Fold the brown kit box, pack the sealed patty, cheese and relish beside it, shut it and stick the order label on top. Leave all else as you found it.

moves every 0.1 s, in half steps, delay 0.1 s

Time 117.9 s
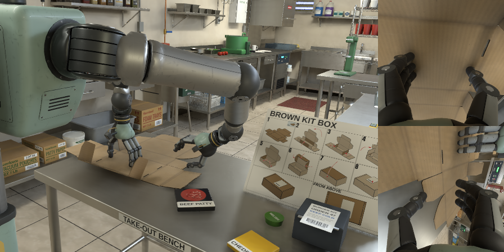C517 R502624556432562540447421531058t500461644i523538646m500538647r477538647e532534463 L440630564500600500414500551105t500562645i523440646m500440646r477439646e377518569

Lm500503501
Rt500500501 Lt500489502
Li500500501m500502501
hold
R490500506 Lm500501501
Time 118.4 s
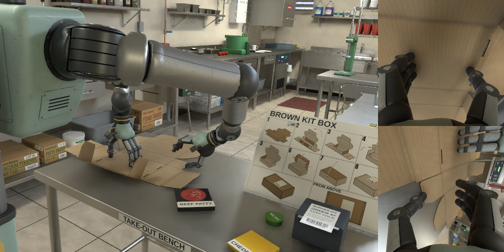C517 R501624556433562540446422532059t500461645i523538646m500538647r477538647e532534464 L440630564501600500414501551105t500563645i523440647m500440647r477439647e377518569

R488496509
R486486513500500500500t500500501 Li500499500r500501500
R484474512497498496500
R478458515497498494500
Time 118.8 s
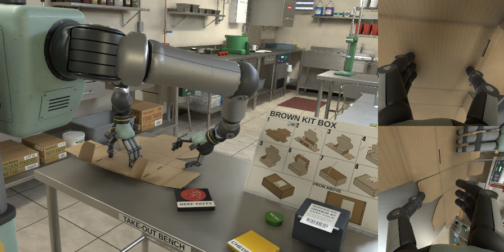C517 R500622557434564539445424533064t500456645i523538646m500538647r477538647e532532464 L440630564501600500414501551105t500563645i523440647m500440647r477440647e377518569

R467446518496498491500t500506500 Li500498500m500500501
R450444527495498488500t500509500 Lm500500501
R433452538495498488500t500511500e487462536 Lm500499500
R417470546493498487500t500513500 Lr500499500
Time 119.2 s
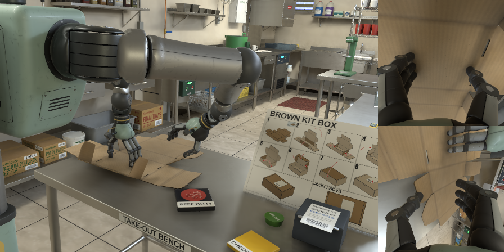C517 R494610562442573536437432537066t500454645i523538646m500538647r477538647e532522467 L440630563501600500413501550104t500563645i523441647m500441647r477440647e377518569

R409496548491498488500t500513500 Li500497500
R412526547491498488500t500508500 Lt500490503
R425540541491500488500t500499501 Li500497500m500499500
R439548532492502486500t500493501
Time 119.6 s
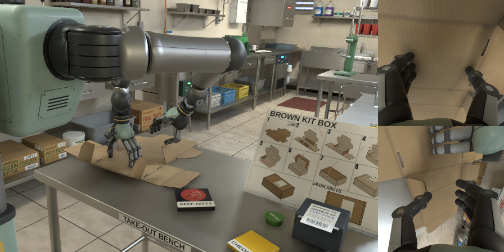C517 R476611572450581529430442541047t500473644i523538646m500538647r477538647e523520483 L439630564500600500413500550104t500561646i523439647m500439647r477438647e378518569

R450554525493500487500t500490502 Lt500492502r500501500
R466552520494500490500t500488502e456518546
R484546516t500487502e466514532 Lt500493501
R507524524t500489501e475514520 Lr500501500
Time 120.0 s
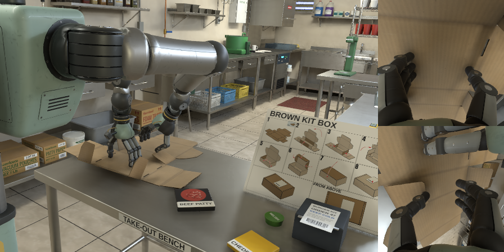C517 R469622577456586526426449544056t500464645i523538646m500538647r477538647e514524493 L439630564500600500413500550104t500561646i523439647m500439647r477439647e378518569

R530502537504500505500t500492500
R541488546505500507500 Lt500494501r500501500
R542486544506500510500 Lm500499500
R545488522512500520500 Li500497500r500501500
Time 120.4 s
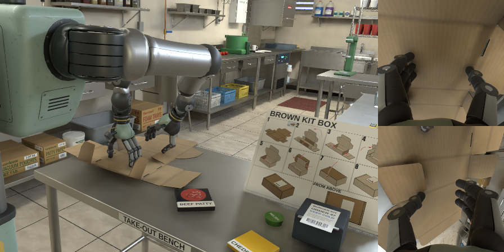C517 R476621586452583529429444542063t500457645i523538646m500538647r477538647e510526496 L440630564500600500413500550105t500562645i523440647m500440647r477439646e378518569

R551490490521500537500t500502499 Lt500494501r500501500
R557492468526500544500t500504499
R557492463528500545500t500504500 Lt500495501
R549494465526500544500t500503500
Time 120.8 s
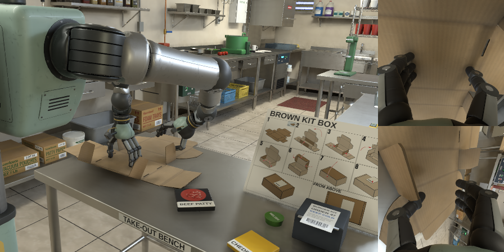C517 R487618582431559541449419530061t500459645i523538646m500538647r477538647e520537483 L440630564500600500413500550105t500562645i523440647m500440646r477439646e377518569

R537492470522500539500 Lm500498500
R519490474517500528500 Li500496500
R504488477511500517500
R492482477506500510500 Lt500495501
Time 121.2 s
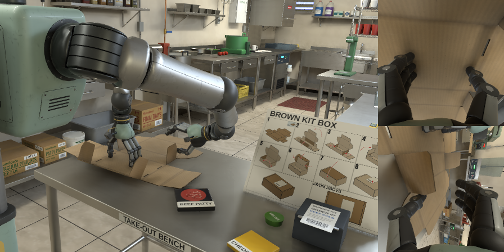C517 R492615576420537547467407518059t500460645i523538646m500538647r477538647e522546475 L440630564500600500413500550105t500562645i523440647m500440646r477439646e377518569

R484476475503500506500 Lm500497500
R479474472500500504500 Li500495500r500501501
R474472469
R470472467
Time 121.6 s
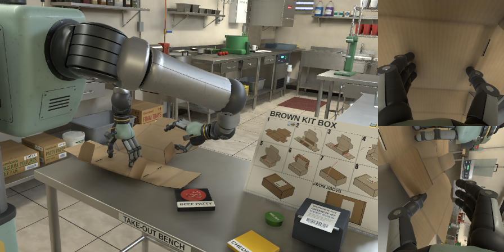C517 R490609571420534549470406516059t500461645i523538646m500538647r477538647e528544467 L440630563500600500414501551106t500562645i523440647m500439647r477439647e377518569

R467474465e522478464
R467480465e518484467 Lm500501500
R465486464e514494467 Lt500495502
R464494462t500498500e511496467
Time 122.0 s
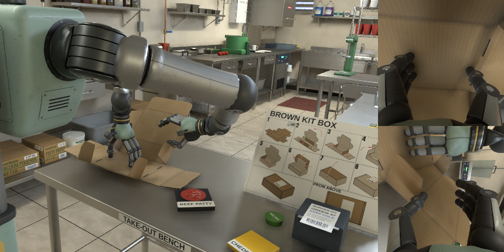C517 R484604565420534549470406516057t500463645i523538646m500538647r477538647e532540459 L440630563501600500414501551107t500563645i523440647m500438647r477440647e377518569

R463498459t500497500 Li500494500m500501500r500500501
R465502460t500496500
R468506464t500495501
R473510471 Lr500499500
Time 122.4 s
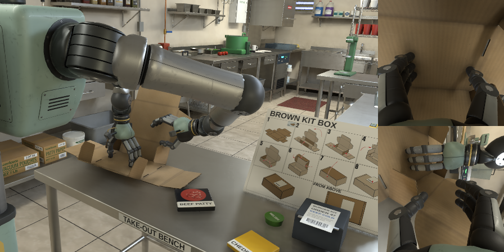C517 R477603556419534548470406516056t500463644i523538646m500538647r477538647e534540452 L440630563501600500414501551106t500563645i523440647m500439647r477440647e377518569

R480512475t500494501 Li500493499
R485516478 Lt500496501
R487518482t500494500
R491522488
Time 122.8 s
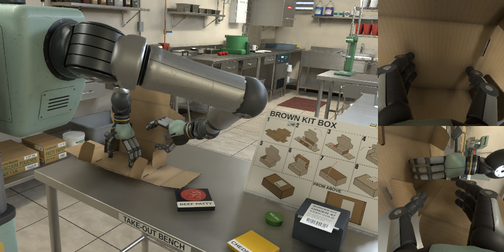C517 R474605552419534548470406516057t500463645i523538646m500538647r477538647e535541448 L440630563501600500414500551106t500562645i523440647m500439647r477439647e378518569

R494524494t500493500
R497522498t500491501 Lr500499499
Rt500489501
R501514503t500487501 Li500493498
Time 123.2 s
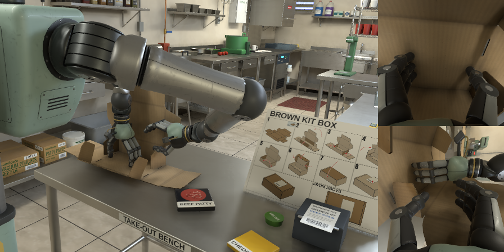C517 R473606551419534548471406517053t500467644i523538646m500538647r477538647e535542448 L440630563500600500414500551106t500562645i523440647m500439647r477439646e378518569

Rt500485501 Lt500497501
Rt500484501 Lr500501500
Rt500483501 Li500500501m500502501r500502501
Rt500482500 L494506494t500494500i500507501m500505500r500505500
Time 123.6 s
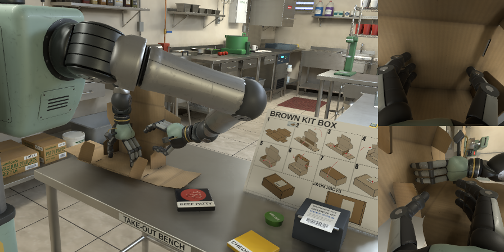C517 R473606551419534548471406517054t500466645i523538646m500538647r477538647e534542449 L440630563500600501414500551106t500564645i523433645m500440646r477439646e378518569

R503518504t500481500 L492478493t500491500i500512501m500508501r500509501
Rt500480500 L490446492497498496500t500488500i500513501m500512501r500512501
Rt500479500 L489420491496498491500i500512500m500512500r500512500
R500516496t500477500 L479408488489500483500t500494500i500512500m500512500r500512500e420448517
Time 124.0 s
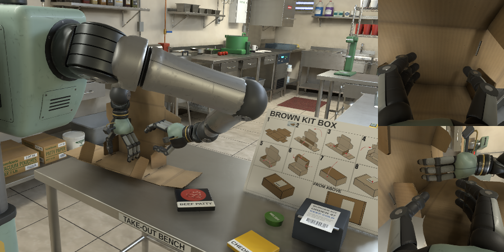C517 R473606552419534548471406517054t500466644i523538646m500538647r477538647e535542449 L438620561503600499413503550085t500553645i523447647m500451647r477450647e372513571

Rt500476500 L470402488482500474500t500496500i500512500m500511500r500511500e391450515
Rt500476500 L457412487475494466500t500494500i500512500m500511500r500511500e352472512
Rt500476499 L444432485467490457500t500492500i500512500m500512500r500511500e320504499
Rt500475499 L436446483461488451500t500491500i500511500m500505500r500505500
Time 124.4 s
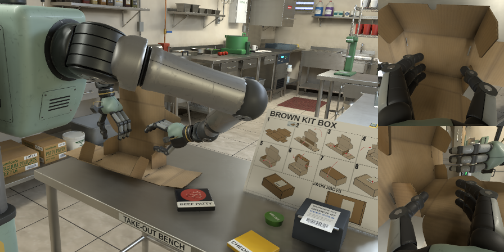C517 R473606551419534548471406516056t500464645i523538646m500538647r477538647e535541449 L430601558528594483416533544067t500548645i523461647m500464647r477463647e340506573

L435452482458486447500t500490500i500505500m500505500r500505500
Rt500475498 L435456480458484447500t500491500i500505500r500503500
Rt500474498 L433478472451484448500t500490500r500503500
L434502463447484448500t500493499i500505499m500505499r500505499
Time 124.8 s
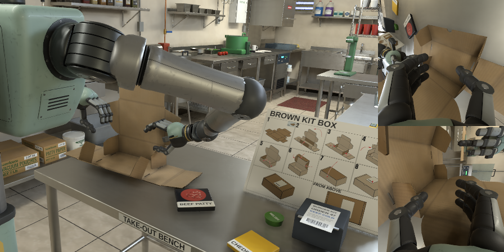C517 R473606552419534548470406516057t500462645i523538646m500538647r477538647e535541449 L417592552564567462434573518053t500538645i523468647m500468647r477468647e302518560

L440528460448486453500t500499500i500501500m500501500r500501500
Rt500474498 L449544460454490459500t500498500
L463554468469494469500t500495499i500501500m500501500r500501500
L477556476487498479500t500487497i500506499m500505499r500506499
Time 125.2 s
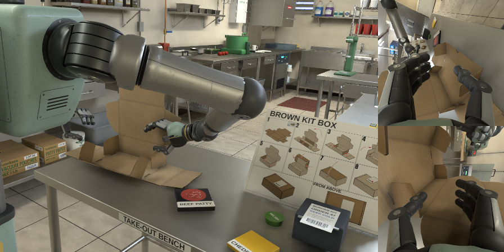C517 R473606552419534548470406516058t500462644i523538646m500538647r477538647e535541449 L406599544582531452459590488047t500535645i523469646m500469647r477469647e289528549

L487552479496502482500t500498500i500499500m500499500r500499500e514528508
L489548483499502486500i500498500r500498500e520524513
L496536500492500486500i500497501
L505520516481498485500
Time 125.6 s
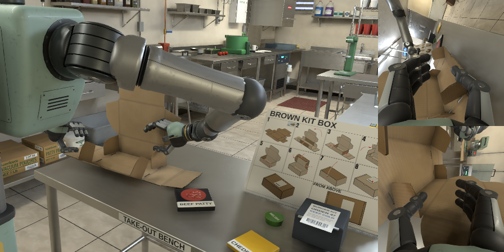C517 R473606552419534548470406516058t500462644i523538646m500538647r477538647e535541449 L403609542585519450470594484044t500531645i523470646m500469646r477470646e293534552

L511506526475498491500
L515494531470498500500
L518488533469496510500
L521488532469496515500
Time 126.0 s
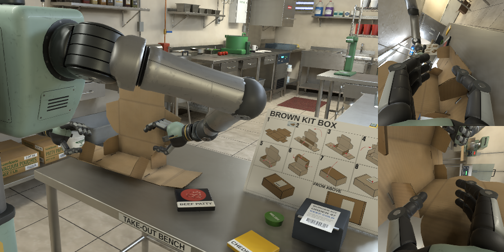C517 R473606552419534548470406516058t500462644i523538646m500538647r477538647e535541449 L406608548586507450472589465046t500532645i523469647m500469646r477469646e297540553

L523488533470496518500
L523492533469498519500
L523496533470498518500
L525500532470496518500
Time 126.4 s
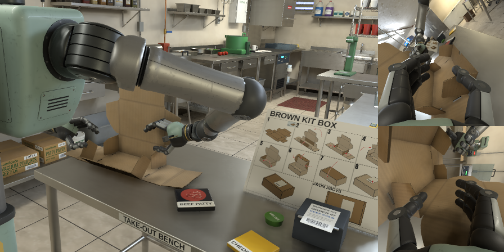C517 R473606552419534548470406516058t500462644i523538646m500538647r477538647e535541449 L410606555586506449462574444046t500533645i523469647m500469646r477469646e301542555

L525504532471496518500
L525508532472498517500
L526512531472498517500t500501500
L525516530470498518500
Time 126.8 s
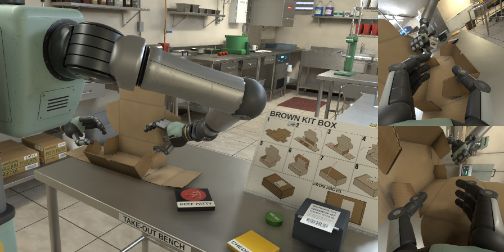C517 R473606552419534548470406516058t500462644i523538646m500538647r477538647e535541449 L416607562586506450455554429046t500532645i523469647m500469646r477469646e306546557

L523522529469496519500
L521526528469496519500
L519530524470498520500
L516534520472498517500
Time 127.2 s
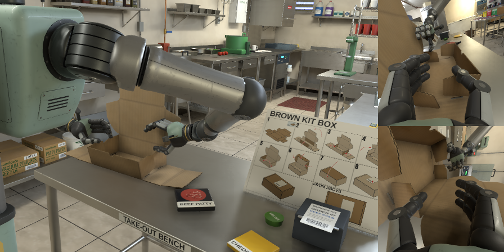C517 R473606552419534548470406516058t500462644i523538646m500538647r477538647e535541449 L420611568586506450450528418044t500531645i523469647m500469646r477469646e312551558

Rt500475499 L509528512483498511500t500503500
hold
Lt500504500
hold
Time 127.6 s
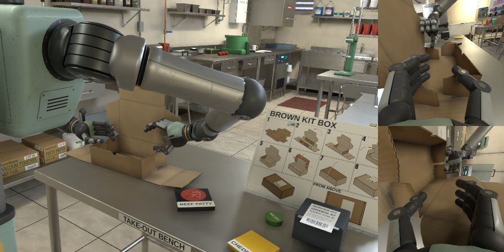C517 R473605552419534548470406516058t500461645i523538646m500538647r477538647e535541449 L422612570586506450450521416046t500532644i523469647m500469646r477470646e314553558

R500522496 Lt500504501
R500502496 L497522501r500499501
R504478493496500500500 L497524501r500498501
R520468477489500487500t500480498 L497526498
R538470457482500471500t500490498e520430468
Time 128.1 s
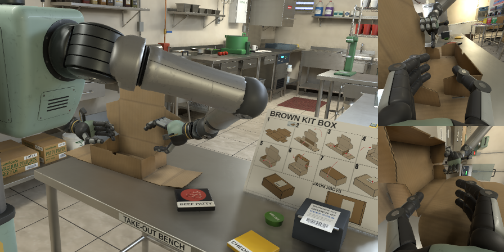C517 R474602551420536547469407518074t500445645i523538646m500538647r477538647e536537446 L422612570586506450450522416047t500533645i523469647m500469646r477471647e314553558

R553482438474500456500t500507500e519418465 L498524495r500496500
R564502426469500449500t500518501e512424466 L502524492
R563536427469500449500t500519501 L505524491r500496500
R555568439473500453500t500514501 L507524492r500496500
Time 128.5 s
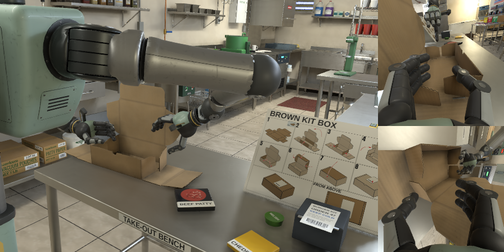C517 R486601536437568538442426535070t500449645i523538646m500538647r477538647e539523439 L423612570586507450450522416046t500533645i523469647m500469646r477470647e315553558

R530582462475498459500t500508500 L507524492
R505578487476498461500 L507524492
R482558508483500472500 L508524490
R464532519492500486500 L508522490r500499501
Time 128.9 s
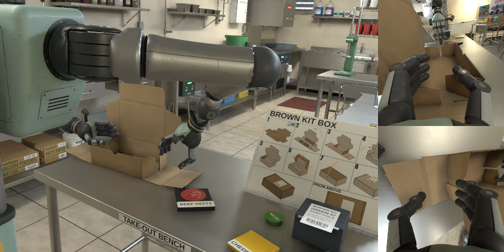C517 R492617529460589524423454545060t500460645i523538646m500538647r477538647e538523449 L425612569586507450450522416047t500534645i523469647m500469646r477467646e315553559

R458516522 L503522490t500501500
R459508525e488502542
R472504517 Lr500502500
R490500506 L497522496t500499500
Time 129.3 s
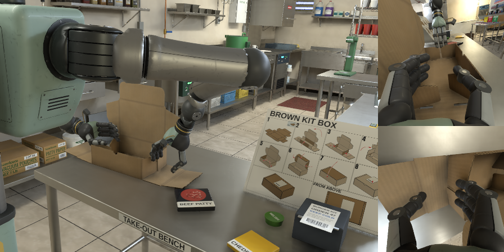C517 R484621534464591522422457546060t500460645i523538646m500538647r477535646e536524457 L426612568586507450450522416048t500535645i523469647m500469646r477465647e316553559

R510498494r500504501 Lr500504499
R527494485r500505501 Lr500505499
R550480473505500507500r500502500 Lt500498500
R567466462509500517500 Lr500505500
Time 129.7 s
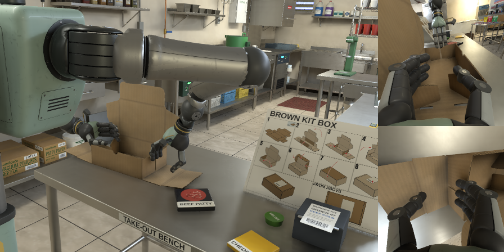C517 R487620532463590522422457545060t500460645i523538646m500538647r477538647e538523450 L426612568586507450450523417048t500534645i523469647m500469646r477466647e316553559

R582464452513500526500 Lr500505500
R590470449516500529500
R574506457514500524500 Lt500499499
R547544473511500517500e497514476 Lr500506499
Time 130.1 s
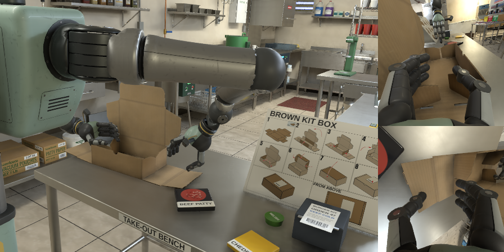C517 R504613522447579532432439540060t500460645i523538646m500538647r477538647e540523430 L426612568586507450450523417047t500533645i523469647m500469646r477467647e316553559

R517562491 Lt500499499
R498558503503500504500 Lt500499500r500507499
R491536504
Lr500506500
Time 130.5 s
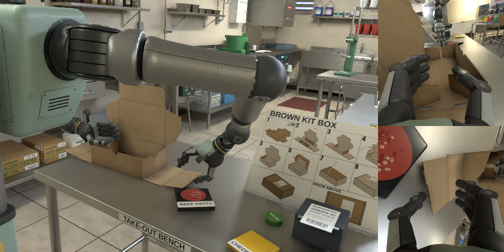C517 R507625520442574534436433538059t500461645i523538646m500538647r477538647e539528433 L427612568586507450450523417046t500532644i523469647m500469646r477468646e316553559

hold
hold
R494500503503500506500 L496522495494500503500t500504500i500497500m500497500r500502500
R490498506507500513500t500498501 L497524498497500501500t500505501
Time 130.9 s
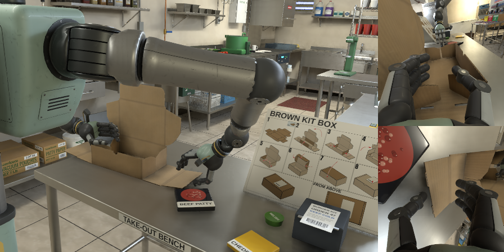C517 R507625520442574535436433537058t500462645i523538646m500538647r477538647e539528433 L426612568586507450450523417045t500532645i523469647m500469646r477468647e316553559

R494492503508500514500 L498524499497500501500t500506501i500497500r500501500
R498486503508500514500t500497501 L497524498497500501500t500506501
R499482502508500514500 L494524499t500506500r500499500
R496478503509500517500 Lt500506500
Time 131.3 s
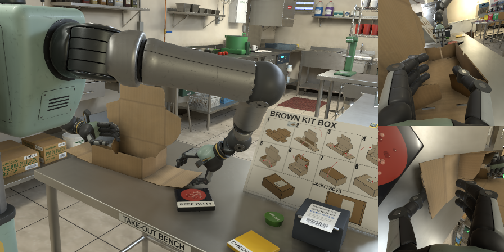C517 R506623520435565539444424533060t500459645i523538646m500538647r477538647e539529431 L427613569586507450450526417050t500533645i523466647m500466646r477469647e317553559

R495474504510500519500 Lt500507500r500498500
R493470505510500519500t500501499 Lr500498500
R486470508509500517500t500502499 Lt500507500r500498500
R478470511508500514500t500503499 L492526498r500498500
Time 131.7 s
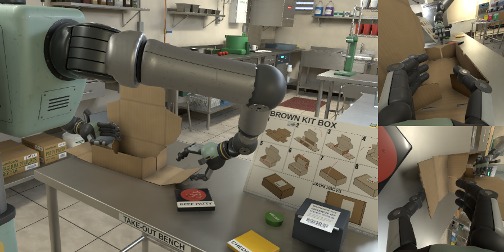C517 R505617521427553543454415527061t500458645i523538646m500538647r477538647e539531429 L427612569586507450450525417051t500535645i523466647m500466646r477467647e317554559

R469474519507500508500
R460478523503500506500t500503500 L492526498497498501500
R453474527504500509500 Lt500506501r500499500
R453470527508500514500
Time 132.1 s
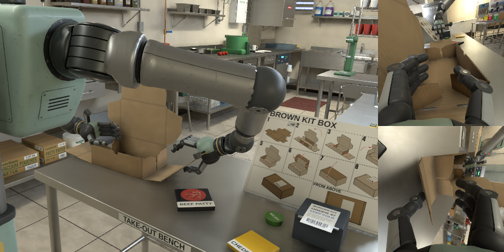C517 R498611525424546545460411524060t500460645i523538646m500538647r477538647e539532429 L427612569586507450450525417052t500536645i523466647m500466646r477465647e317554559

R458462527512500520500 Lt500506501
R460460523515500527500
R456464526518500530500e493530508
R451474526518500530500e491536516 Lt500505500r500501500
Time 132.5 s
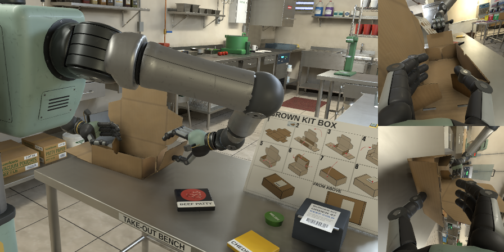C517 R489603530418529549475404515058t500461645i523538646m500538647r477538647e538537430 L427612569587507450450526417053t500537645i523466647m500466646r477465647e317554559

R447484530517500528500
R447492530514502524500
R466496520508502514500 Lr500502500
R486500508t500499501 Lt500505500
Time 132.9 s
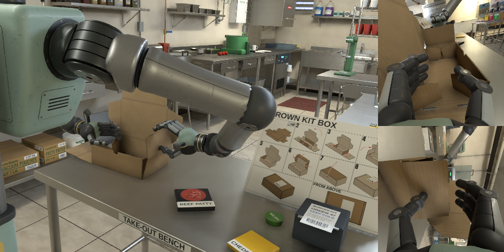C517 R478599536414508551493400504057t500462645i523538646m500538647r477538647e535545434 L427612569587507450450526417053t500537645i523466647m500466646r477464647e317554559

hold
Rt500498501 Lr500502500
Lt500505500
Rt500497500
R499502502 Lr500502500
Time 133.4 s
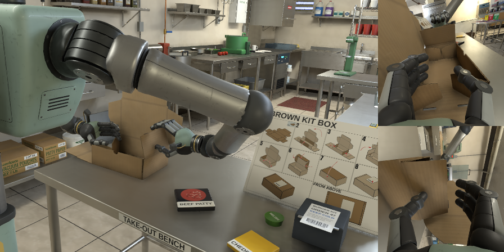C517 R478599537414507551494400504058t500462645i523538646m500538647r477538647e535545434 L427612569587507450450526417052t500536645i523466647m500466646r477465647e317554559

R498504503 Lt500505501
R497504505 Lr500503500
Rt500498500
Rt500498500
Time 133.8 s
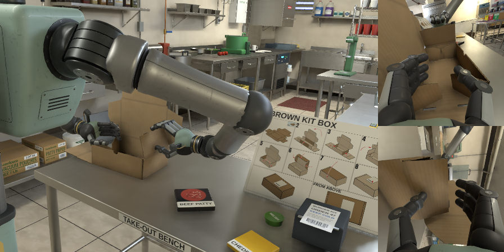C517 R478600537414507551494400504059t500461645i523538646m500538647r477538647e535546434 L427612569587507450450526417052t500536645i523466647m500466646r477466647e317554559

hold
R497506501t500501500i500498500m500498500r500498500 Lt500504500
R499528497t500505500i500495500m500495500r500495500 Lr500501500
R498552495
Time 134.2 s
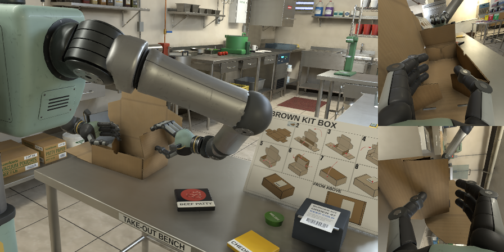C517 R478602537414508551493400504056t500462645i523536646m500536647r477537647e535547435 L427612569587507450450526417052t500536645i523466647m500466646r477466647e317554559

R497560498496500495500t500501500i500499500m500499500r500499500
R493560501491500488500t500503500i500495500m500495500r500495500
R489542508488500477500t500496501i500498500m500498500r500498500
R488526509482500467500
